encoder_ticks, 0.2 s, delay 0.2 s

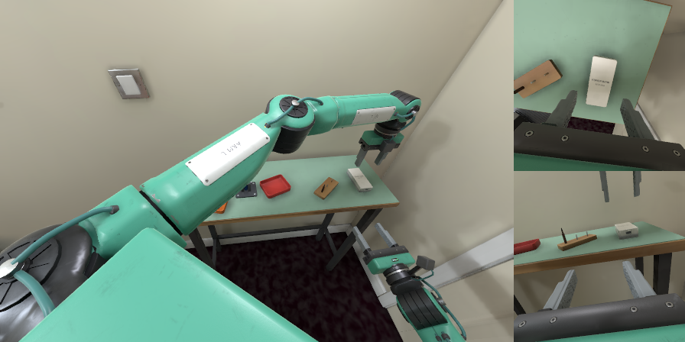R joints 6 41 -37 117 -7 -8 43, 555 -122 -2, 78 63 -4, 63 -78 0, 69. L joints 95 -10 -107 32 -72 86 -104, 758 -60 104, -1 0 -100, 59 -80 -1, 66. Torso joints 549. Head 30 44. Camera 126 39 544, 62 36 -70, 50 -87 0
2114,2512,1630,3375,1967,1958,2532,69,3133,1938,832,2410,1229,3021,870,66,549,2389,2549

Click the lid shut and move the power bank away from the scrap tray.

done
